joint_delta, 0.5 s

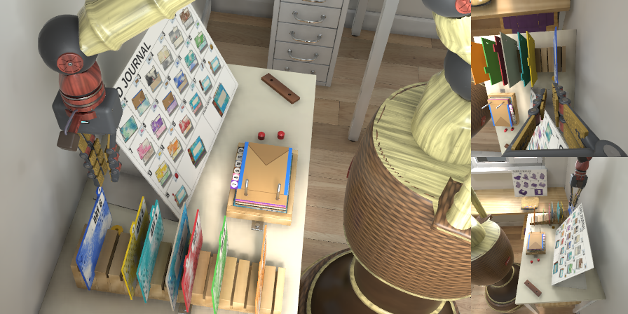R joints -38 31 15 74 2 64 110, 553 421 1017, -7 -3 -100, 95 30 -8, 13. Torso joints 220. Camera 99 953 1876, 24 -59 -77, -90 -43 5

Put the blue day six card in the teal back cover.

R495543491456502508508500
